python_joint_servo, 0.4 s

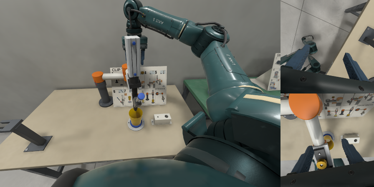R joints 111 46 -92 79 -78 106 54, 512 -292 367, 0 1 -100, -34 -94 -1, 65. L joints 139 82 -123 118 103 -100 106, 350 381 295, 0 -1 -100, 94 -33 0, 78. Torso joints 351. Base. Head -34 41. Camera 100 -47 567, 63 -42 -65, -56 -83 0
right.servo_j([1.941, 0.808, -1.602, 1.380, -1.355, 1.843, 0.947])
right.gripper.move(0.065)
left.servo_j([2.430, 1.434, -2.155, 2.056, 1.794, -1.753, 1.843])
left.gripper.move(0.078)
torso.move(0.351)
base.move(0.000, 0.000, 0.000)
head.move(-0.592, 0.712)

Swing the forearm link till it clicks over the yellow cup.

right.servo_j([2.130, 0.970, -1.712, 1.536, -1.247, 1.897, 0.948])
left.servo_j([2.430, 1.434, -2.154, 2.055, 1.795, -1.753, 1.843])
head.move(-0.590, 0.712)
